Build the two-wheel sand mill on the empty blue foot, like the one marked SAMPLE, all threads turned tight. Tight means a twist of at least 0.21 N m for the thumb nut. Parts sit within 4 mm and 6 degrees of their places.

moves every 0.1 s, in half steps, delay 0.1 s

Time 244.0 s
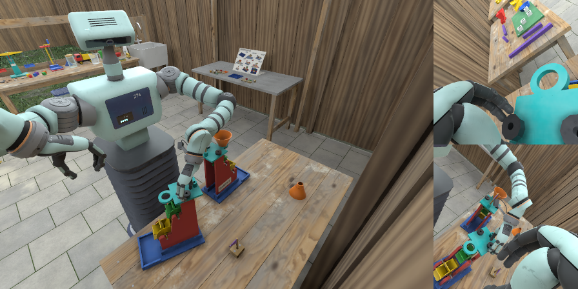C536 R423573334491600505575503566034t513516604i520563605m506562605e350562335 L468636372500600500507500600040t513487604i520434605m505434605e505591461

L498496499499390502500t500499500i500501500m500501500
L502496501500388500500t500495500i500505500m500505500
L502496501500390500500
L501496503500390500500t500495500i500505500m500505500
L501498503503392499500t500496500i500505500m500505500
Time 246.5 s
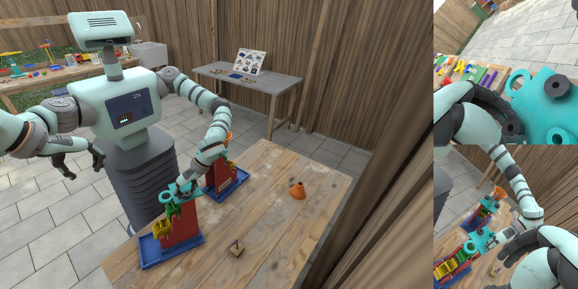C536 R423573334491599505575503566034t513516604i520563605m506562605e350562335 L468636371500600499594501534022t514478604i520444605m505443605e497594449

L499494504500510500500t500501500i500499500m500499500
Lt500502500i500498500m500499500
L499496504500502500500t500502500i500498500m500498500
Lt500504500i500496500m500497500
Lt499507500i499493500m500492500
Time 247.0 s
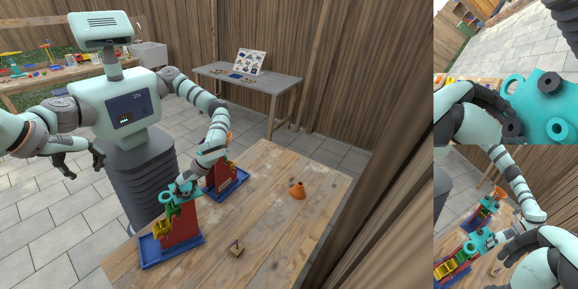C536 R423573334491600505575503566034t513516604i520563605m506562605e350562335 L468636371499600499596501528028t515481604i521441605m505440605e496593448

Lm500494500
Lt499504500
Lt499502500
L499498504500486500500t499501500
L501498503500444500500
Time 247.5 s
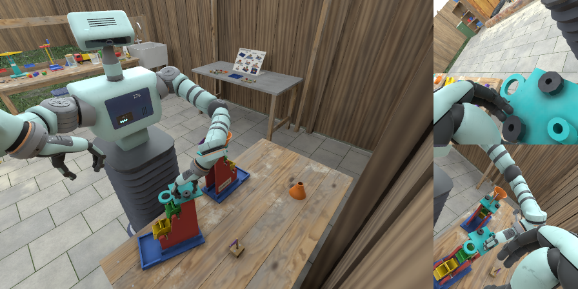C536 R422573334491600505575503566034t513516604i520563605m506562605e350562335 L468636371500600499592500538040t513487604i520435605m506434605e497594449

L502496504500408500500
L501496506500394500500
L498496506499392502500
L498496503501392503500e515476517
L499498502501392503500
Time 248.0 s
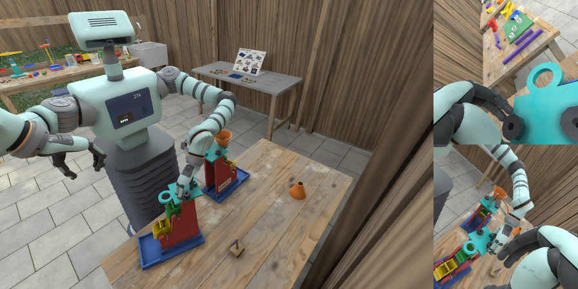C536 R423572334491600505575503566034t513516604i520563605m506562605e350562335 L468636371500600500517500598040t513487604i520434605m506434605e506589460

L497498501499390502500
L499496502499390502500t500496500i500504500m500504500
L502496501500390500500t500495500i500505500m500505500
L502498501501390498500m500505500
L501496503503390499500t499496500i500505500m500505500
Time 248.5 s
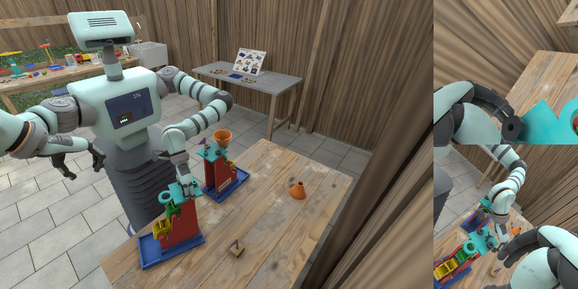C536 R423573334491599505575503566034t513516604i520563605m506562605e350562335 L468636371498600499424500565031t513483604i520439605m505439605e498585448

L499496502503404499500t499496500i500505500m500505500
L499496502501442498500t500496500i500505500m500505500
L499496504501478498500t500496500i500505500m500505500
Lt500501500i500505500m500500499
L501498506500502500500t501496499i500501499m500502499
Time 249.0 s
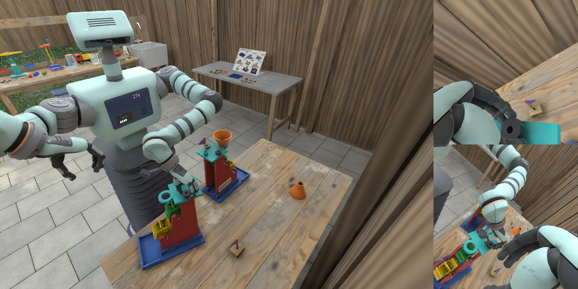C536 R423573334491599505575503566034t513516604i520563605m506562605e350562335 L468636371499600499406500533024t512481605i520445606m506443606e490580439

L501498503500500500500t501490498i500503499m500504498
L499496502500512500500t501485497i499503499m500506499
L499496502500554500500t501489498m500505499
L501498503498592499500t500489497i499505498m499506498e551536560
L501498506498606499500t500489497i499506498m499507497
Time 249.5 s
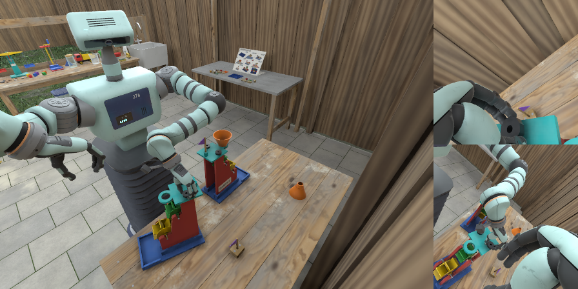C536 R422573334491600505575503566034t513516604i520563605m506562605e350562335 L468636371499600499425500566022t513479604i520445605m505443605e497584446

L501496506498610499500t500487496i499506498m500508497
L502496504498610499500t500486496i499507498
L501496503497610501500t499486496
L502496501497610501500
L503496502497608501500
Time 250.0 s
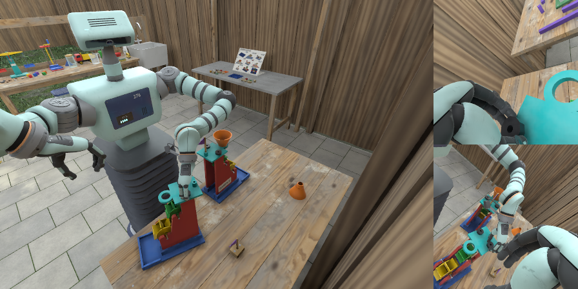C536 R422573334491600505575503566034t513516604i520563605m506562605e350562335 L468636371500600500519500598021t514478604i520445605m506444605e505589460

L503496502497608501500
L502496501499610502500
L500496500500608500500
L499494502499596502500t498491498i500504499m500505498
L498494503499556502500t500498500i500501500m500501500
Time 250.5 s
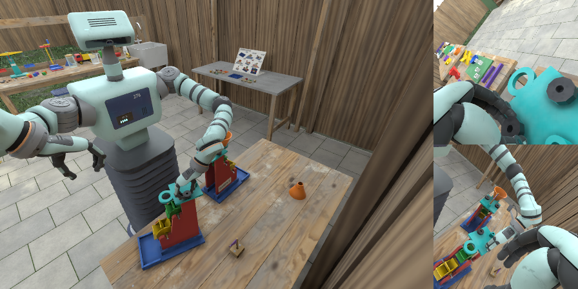C536 R423573334491599505575503566034t513516604i520563605m506562605e350562335 L468636371500600499592500538021t514478604i520445605m506444605e498593450

L498496503500520500500t500501500i500499500m500499500
L499494504500506500500t500501500i500499500m500499500
Lt500502500i500498500m500498500
L499496504t500502500i500498500m500498500
Lt499507500i499493500m500493500
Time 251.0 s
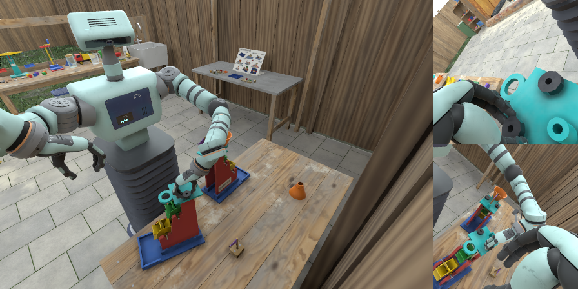C536 R423573334491600505575503566034t513516604i520563605m506562605e350562335 L468636371500600499596501529026t515481604i520442605m506441605e496593448

Li500493500m500493500
Lt499505500i500494500
Lt499502500
Lt499501500
L501498503500472500500
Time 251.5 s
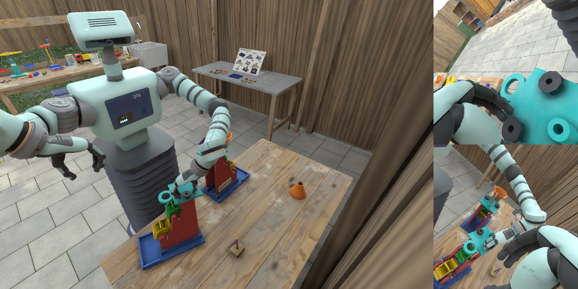C536 R423573334491600505575503566034t513516604i520563605m506562605e350562335 L468636371500600499595501532040t513487604i520435605m506434605e497593448

L501498503502426501500
L501496506502400501500
L500496507500392500500
L498496503499392502500
L496498502499392502500e508474506
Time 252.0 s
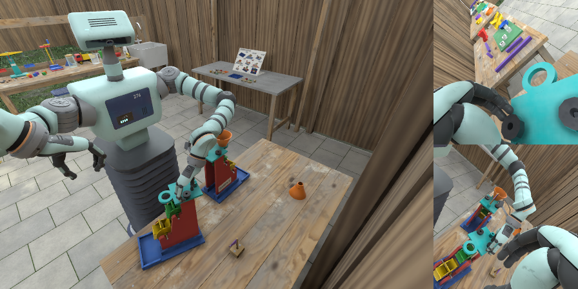C536 R423572334491600505575503566034t513516604i520563605m506562605e350562335 L468636371500600500529500596040t513487604i520434605m506434605e506587460

L497498501501392503500
L500496500499390502500t500499500m500501500
L502496501500390500500t500495500i500505500m500505500
L501496503500390500500
L501496503500390500500t500495500i500505500m500505500
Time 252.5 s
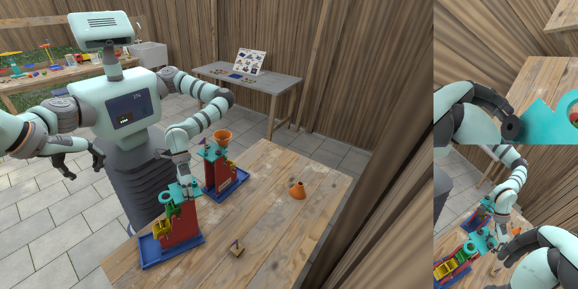C536 R423573334491599505575503566034t513516604i520563605m506562605e350562335 L468636371499600499441500580033t513484605i520438605m506438605e500583450

L501496503503390499500t500496500i500505500m500506500
L501496503503418499500t499496500i500505500m500506500
L501496503501460498500t499496500i500505500m500506500
L501498503501488498500t500496500i500505500m500500499
Lt501500500i500505500
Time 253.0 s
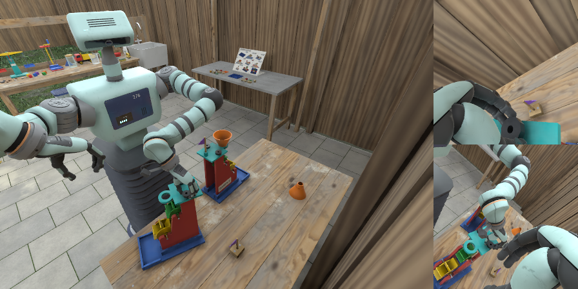C536 R422573334491599505575503566034t513516604i520563605m506562605e350562335 L468636371499600499406500534024t512480605i520444605m506443606e490577439

Lt501495499i500501500m499504499
Lt501489497i499504498m499507498
L501498503500528500500t501487497
L501498503500572500500
L502496504498600499500t500488497i499505499m500507498e557536569
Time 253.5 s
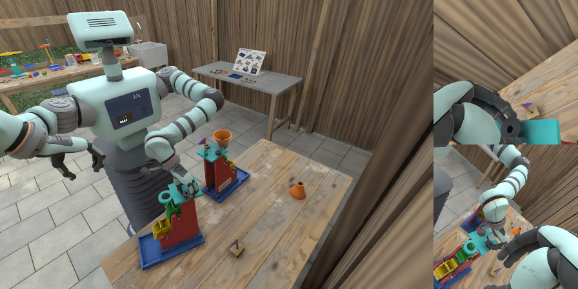C536 R422573334491600505575503566034t513516604i520563605m506562605e350562335 L468636371499600500423499564022t514479604i520445605m505444605e495581443

L501496506498608499500t500487497i499506499
L501496506498610499500t499485496m500508498
L501498503497610501500i499507498
L502498501497610501500m500508497
L502496501497610501500t498485496
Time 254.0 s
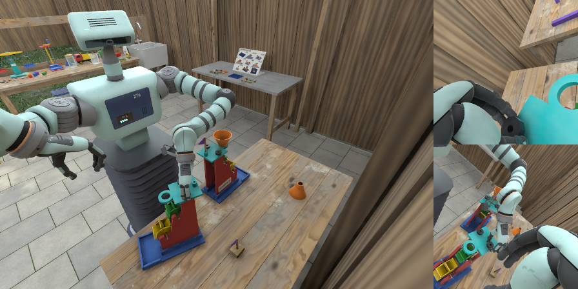C536 R422573334491600505575503566034t513516604i520563605m506562605e350562335 L468636371500600500506500600021t514479604i520445605m505444605e505586459

L502496501497608501500
L504496501497608501500
L502496501497610501500
L501496503499610502500t498486496i499506498
L498496503499582502500t499493499i500503500m500504499
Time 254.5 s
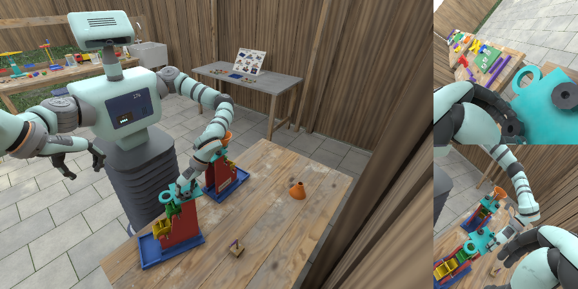C536 R423573334491600505575503566034t513516604i520563605m506562605e350562335 L468636371499600499592501539021t514478604i520445605m505444605e499592452

L498496503500538500500t501500500i500500501m500501500
L501496503500512500500t500501500i500499500m500499500
L499496504500504500500t500502500i500499500m500499500
Lt499502499i500498499m500498499
Lt499503500i500497500m500497500
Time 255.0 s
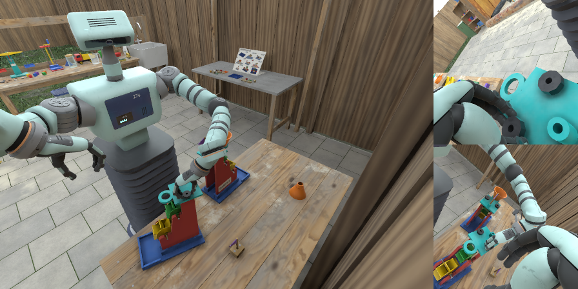C536 R423573334491600505575503566034t513516604i520563605m506562605e350562335 L468636371499600499596501529026t514481605i521443606m505442606e497592448

Lt499507500i499491499m500491499
Lt499506500m500492500
Lm500495500
L499496504500496500500i500498500
L502498504500458500500
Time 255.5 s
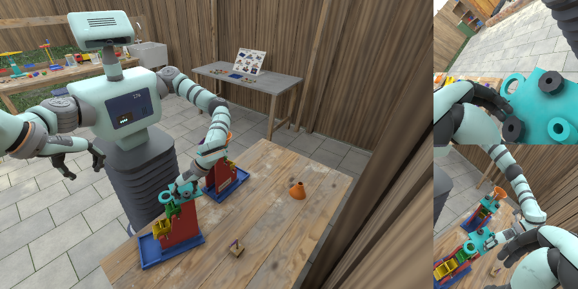C536 R422573334491600505575503566034t513516604i520563605m506562605e350562335 L468636371500600500594500535040t513487604i520434605m505434605e497591448

L502498504500416500500
L499496504500396500500
L499496504499392502500
L498496503499392502500
L496496502501392503500
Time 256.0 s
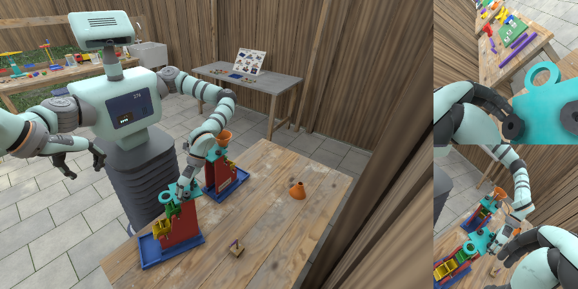C536 R423572334491600505575503566034t513516604i520563605m506562605e350562335 L468636371500600500533500594041t513487604i520434605m505434605e506584459

L497496501499392502500
L500496500499390502500t499497500i500502500m500502500
L502496501499390502500t499495500i500505500m500505500
L501496503500390500500
L501498503503390499500t500496500i500504500m500505500
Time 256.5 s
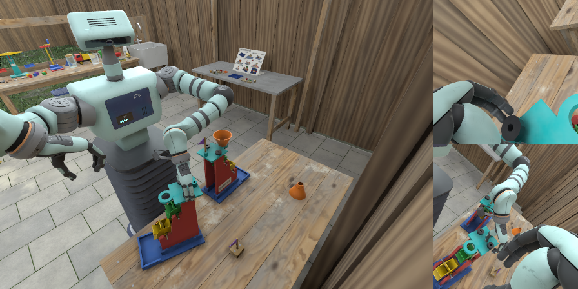C536 R423573334491599505575503566034t513516604i520563605m506562605e350562335 L468636371498600499428500570032t512483604i520438605m505438605e499579448

L499496502503394499500t500496500i500504500m500505500
L499496502501430498500i500504500m500505500
L501496503501470498500t500496500i500504500m500505500
L501496506501492498500t500496500i500504500m500501500
L501498506t500501500i500504500
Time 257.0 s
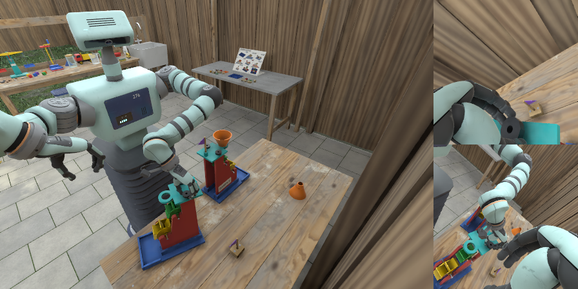C536 R423573334491599505575503566034t513516604i520563605m506562605e350562335 L468636371500600499406500533024t512480605i520443605m505443606e490574438

Li500502500
L501498503500504500500t501494499i500501500m500504499
L499498502500540500500t501487497i499502499m500506498
L501498503500584500500t501489498i500501499m500505498
L501496506498604499500t500490498i499503499m500505498
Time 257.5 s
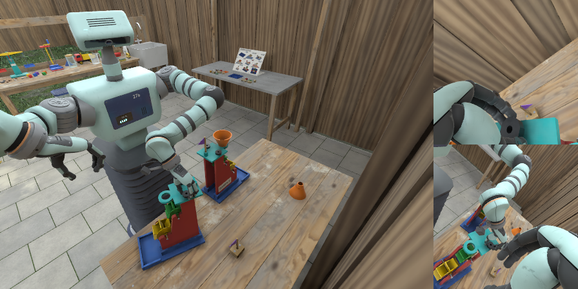C536 R422573334491600505575503566034t513516604i520563605m506562605e350562335 L468636370499600500427500569022t514479604i520444605m505444605e495578444

L501496506498608499500t499490498m500506498
L502496504498610499500t498489497i499505499m500507498
L501496503497612501500t498487497i499506499
L501496503497610501500t498487496m500508497
L503496502498608499500
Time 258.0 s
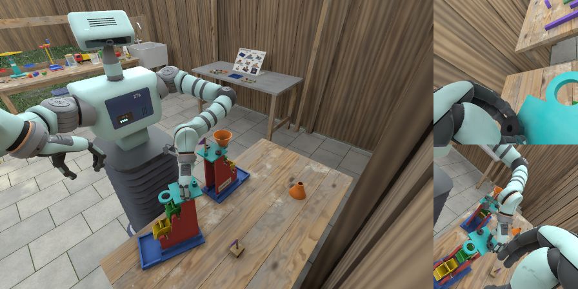C536 R422573334491600505575503566034t513516604i520563605m506562605e350562335 L468636371501600500523500597021t514478604i520444605m505444605e506584459

L504496501498608499500
L503496499499608502500
L500496500499610502500
L499496502499606502500t498490498i500505499m500507498
L498496503499570502500t499496499i500502499m500503499
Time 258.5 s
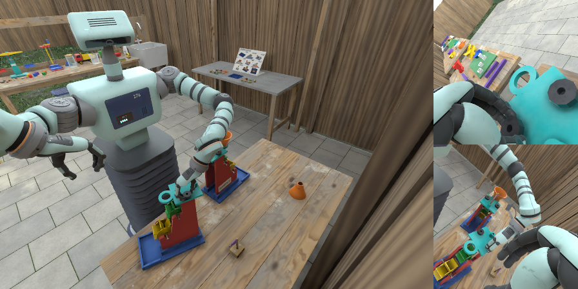C536 R423573334491599505575503566034t513516604i520563605m506562605e350562335 L468636371500600499591500541021t514478604i520444605m505444605e499591450

L498494503499528502500t500501500i500499500m500499500
Lt500501500
L499496504500502500500t500501500i500498500m500498500
Lt500502500i500497500m500498500
Lt499505500i500494500m500494500
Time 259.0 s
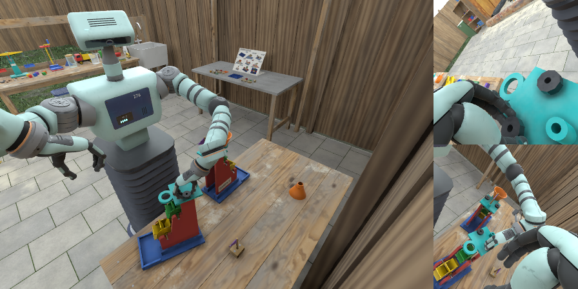C536 R423573334491600505575503566034t513516604i520563605m506562605e350562335 L468636371499600499596501529027t515480604i520441605m505441606e497591448

Lt499508500i500493500m500493500
Lt499506500
Lt499504500i500497500
hold
L499496504500488500500
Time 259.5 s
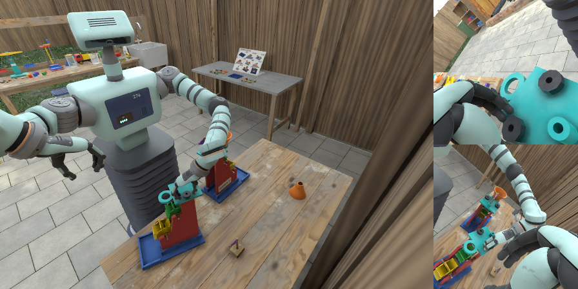C536 R423573334491599505575503566034t513516604i520563605m506562605e350562335 L468636371499600499596501529040t514487604i520435605m505434606e497591448

L501496503500446500500t499500500
L501498503500408500500
L501498506500392500500
L498496506501392503500
L497496505501396503500
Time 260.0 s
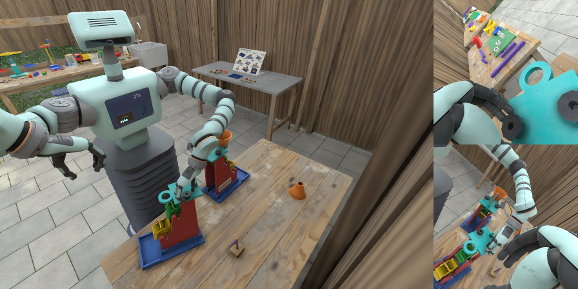C536 R423572334491600505575503566034t513516604i520563605m506562605e350562335 L468636371500600500537500593040t513487604i520435605m505434606e506584459

L496496502501396503500
L498496499499394502500
L500496500497390501500t500496500i500503500m500504499
L501496503500390500500t500495500i500505500m500506499
L502496501500390500500t500495500i500505500
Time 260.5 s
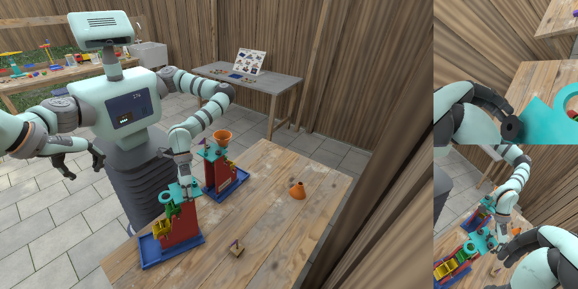C536 R423573334491599505575503566034t513516604i520563605m506562605e350562335 L468636371498600499441500580033t513484604i520438605m505438605e501578451

L499496502501390498500t500496500i500505500m501505500
L499496502503400499500t500496500i500505500m501504500e432466429
L501496503501438498500t500496500i500505500m500504500
L499496504501476498500t500496500i500505500m500504500
L501498506t500501500i500505500m500499500
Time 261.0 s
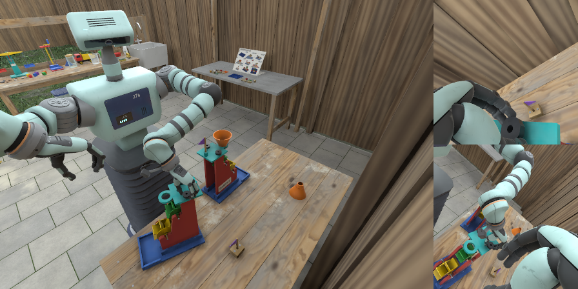C536 R422573334491599505575503566034t513516604i520563605m506562605e350562335 L468636370500600499406500533024t513480605i520444606m505443605e489571437

Lt501497499i500502499m500502499
Lt501490498i499503499m500504499
L499498502500510500500t501485496i499504498m500506498
L499496502500550500500t501489498i499503499m500503499
L501496503498590499500t500489498i499504499m499504499
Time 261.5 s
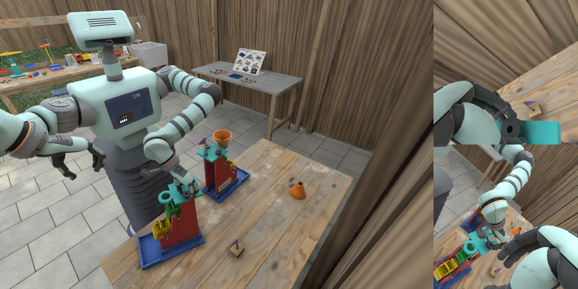C536 R422573334491600505575503566034t513516604i520563605m506562605e350562335 L468636370499600500412500548022t513479604i520445605m506443605e492573440

L501496506498606499500i499505499m499505499
L501496506498608499500t500488497i499506499m500506498
L502496504497608501500t500487497m500506498
L501498503499610502500t499486496i499507498m500507498
L502498501498608499500
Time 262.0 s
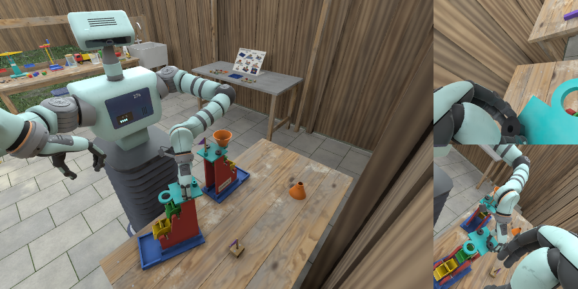C536 R423573334491600505575503566034t513516604i520563605m506562605e350562335 L468636371500600500506500600021t514478604i520445605m505444605e505581457

L502496501497604501500
L504496501499604502500t498486496
L504496501497608501500
L502496501497610501500
L499496502499602502500t498490498i500506499m500505498
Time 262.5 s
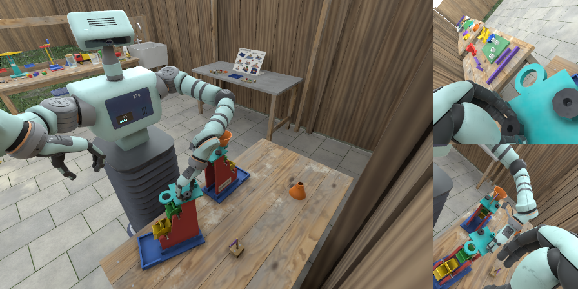C536 R423573334491600505575503566034t513516604i520563605m506562605e350562335 L468636371501600499583500556021t514478604i520444605m505444605e502589454

L496496502499564502500t499497499i500502499m500502499
L498496503500526500500t500501500i500499500m500499500
Lt500501500m500499500
L499496504502502501500t500502500i499498500m500498500
L499496504t500503500i499498500m500498500
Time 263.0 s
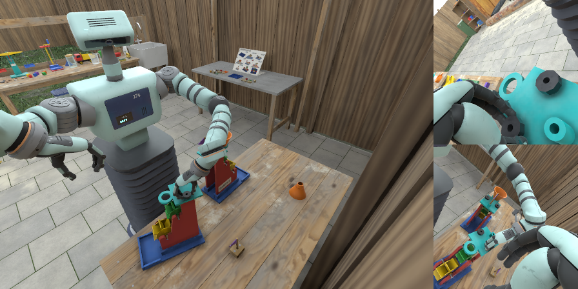C536 R422573334491600505575503566034t513516604i520563605m506562605e350562335 L468636371499600499596501529025t514480604i520442606m505442606e497590448

Lt500506500i500494500m500495500
Lt499507500i500491500m500493500
Li500493500
Lt499503500i500497500
Lt499501500
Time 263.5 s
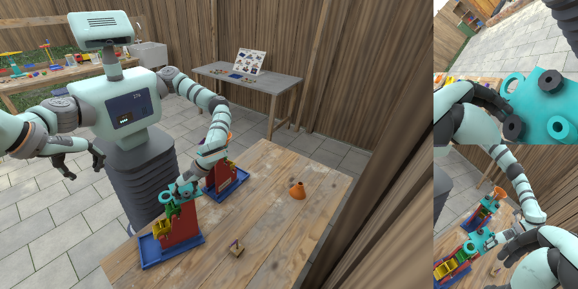C536 R423573334491600505575503566034t513516604i520563605m506562605e350562335 L468636371499600499596501529040t513487604i519434606m505434606e497590448

hold
L499498504
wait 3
L499496504500454500500
L499496504500408500500
L501496506500392500500
